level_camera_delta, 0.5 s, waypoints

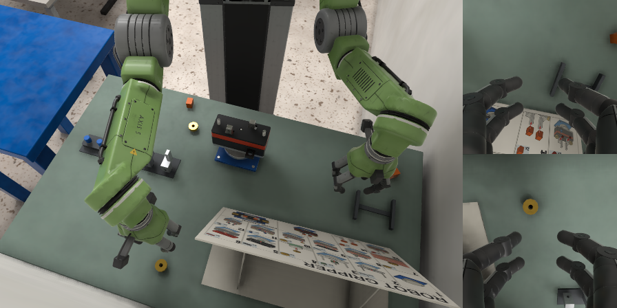R -172 703 181, 0 100 1, -96 0 29, 42, tips 18 -29 146, 18 29 147, -18 29 147, -18 -28 147. L 283 693 303, 0 100 0, 100 0 -4, 42, tips 18 29 146, 18 -29 147, -18 -29 146, -18 29 146. Base. Camera 1603, 0 88 48, 100 1 0

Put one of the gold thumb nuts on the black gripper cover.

R509546471499500500499t500500501i500500500m500500500r500500500 L500500501500500500501t500500500i500500499m500500500r500500500 B500500500
